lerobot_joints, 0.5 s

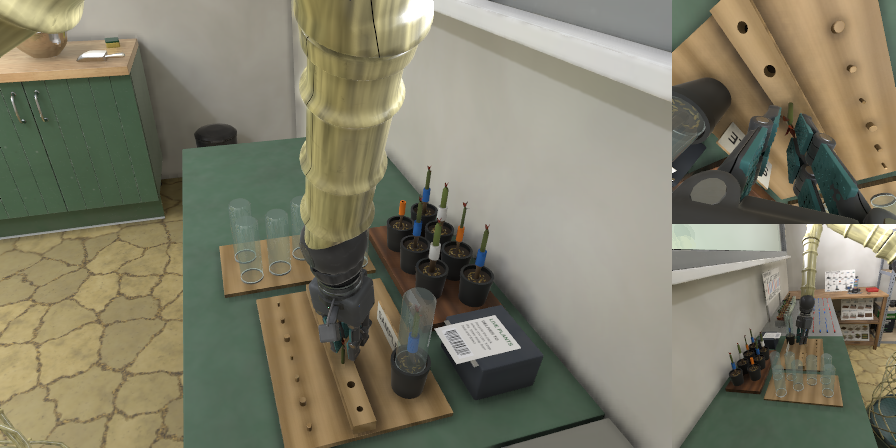R joints 139 44 -7 124 -109 -18 63, 569 -455 70, 22 2 -98, -11 99 0, 20. Torso joints 719. Base. Camera 133 -760 644, 66 51 -55, 62 -79 1
{"j1.pos": 139.3, "j2.pos": 43.9, "j3.pos": -7.3, "j4.pos": 124.0, "j5.pos": -109.2, "j6.pos": -18.2, "j7.pos": 62.9, "grip.pos": 18, "t1.pos": 719.0, "forward.pos": 0.0, "left.pos": 0.0, "turn_left.pos": 0.0}

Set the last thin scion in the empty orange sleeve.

{"j1.pos": 145.3, "j2.pos": 37.3, "j3.pos": -10.4, "j4.pos": 124.7, "j5.pos": -89.5, "j6.pos": -14.8, "j7.pos": 47.9, "grip.pos": 17, "t1.pos": 719.9, "forward.pos": -0.1, "left.pos": 0.0, "turn_left.pos": 0.0}
